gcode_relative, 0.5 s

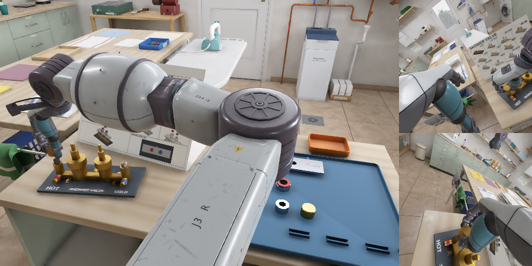R 729 193 105, 0 0 -100, 54 84 0, 21, tips 21 37 153, 34 79 155, 8 78 154. L 674 348 314, 0 0 -100, -100 0 0, 119, tips 21 14 152, 30 -130 154, 6 -130 154. Camera 165 -341 547, 84 19 -51, 22 -98 -1

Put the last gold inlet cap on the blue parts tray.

T1 G91 G1 X4.3 Y-41.2 Z46.0 A-0.2 B0.1 C-8.5 S6.6
T2 G91 G1 X0.0 Y0.1 Z0.0
